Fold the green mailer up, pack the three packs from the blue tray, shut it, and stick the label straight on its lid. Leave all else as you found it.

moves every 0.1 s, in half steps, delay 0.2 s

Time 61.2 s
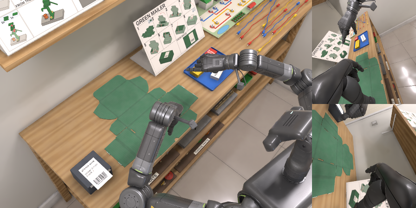C553 R553754479470587540405476482072t515488623i515606624m506544575r490540566l479539560e661748466 L520757418500600500461500408053t515499625i515407626m506456574r490460566l478461559e486759343

R542512448460500473500e493496501
R539506453467500475500e493498501
R536504458472500479500
R531500465478500482500
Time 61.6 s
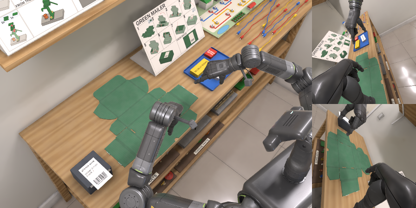C553 R562758468488598514401490488072t515488623i515606624m506544575r490540566l479539560e661747466 L520757418500600500461500408053t515499625i515407626m506456574r490460566l478461559e486759343

R526498471482500484500
R519498479488498489500
R511498486492498493500
R507498492
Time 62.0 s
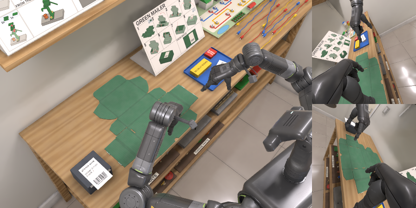C553 R568758462499600502401499489072t515488623i515606624m506544575r490540566l479539560e661746466 L520757418500600500461500408053t515499625i515407626m506456574r490460566l478461559e486759343

R502498496499500498500
hold
hold
hold
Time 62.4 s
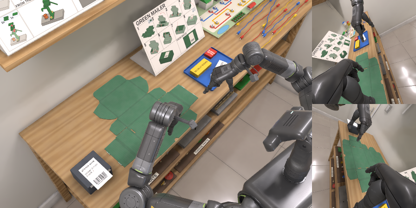C553 R569758461500600500401500488072t515488623i515606624m506544575r490540566l479539560e661746466 L520757418500600500461500408053t515499625i515407626m506456574r490460566l478461559e486759343

hold
hold
R503496497
R502494496
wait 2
R502498499
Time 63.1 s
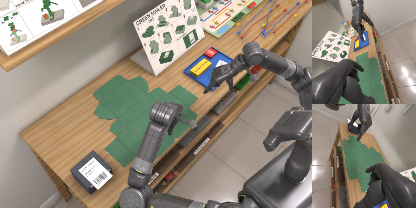C553 R569758461500600500401500488072t515488623i515606624m506544575r490540566l479539560e661745466 L520757418500600500461500408053t515499625i515407626m506456574r490460566l478461559e486759343

hold
B502500501
B510499508
B523499520
B537499532
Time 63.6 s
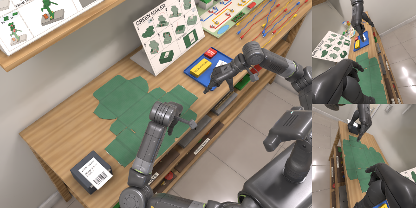C553 R568757461500600500401500487072t515488623i515606624m506544575r490540566l479539560e659745467 L519757418500600500462500408053t515499625i515407626m506456574r490460566l478461559e485759343

B546499539
B550499542
B548499541
B541499535
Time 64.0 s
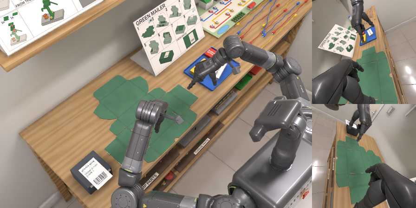C553 R544758471500600500403500477072t515488623i515606624m506544575r490540566l479539560e635746485 L500758422500600499471499404053t515499625i515407626m506456574r490460566l478461559e475759344

B529499525
B515499513
hold
hold
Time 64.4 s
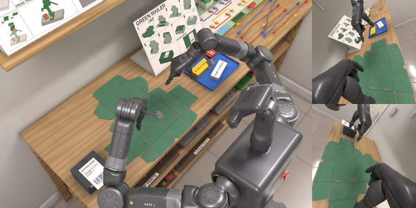C553 R526758475500600500405500469072t515488623i515606624m506544575r490540566l479539560e616745497 L486758424500600500479500402053t515499625i515407626m506456574r490460566l478461559e468759343

hold
hold
hold
hold
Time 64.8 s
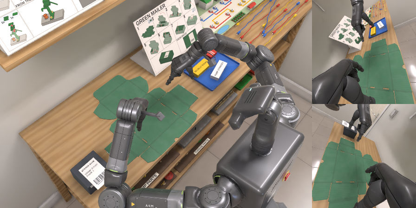C553 R527757474500600500405500470072t515488623i515606624m506544575r490540566l479539560e617745497 L488757423500600500479500402053t515499625i515407626m506456574r490460566l478461559e468759343

hold
hold
R480526524500488503500t500504501i500497501 L494530512500514500500t500506500i500495500
R456558551498474504500t500509502i500491502 L487564529502528499500t500511499i500489499
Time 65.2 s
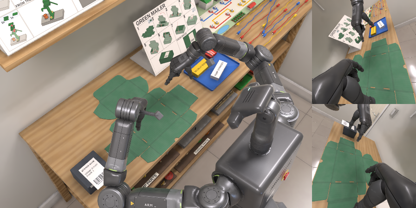C553 R527758475500600500405500469072t515488623i515605624m506544575r490540566l479539560e616745497 L487757423500600500479500402054t515500625i515406626m506456574r490460566l478461559e468759343

R440582569495466504500t500511501i500489501 L482590541502536499500
R439578568495466507500t500512500i500488499 L482588541503536500500
R442574565498468507500t500510496i500489493 L485586535501536502500
R445574563498466507500t500510490i500488485 L488584530501536502500
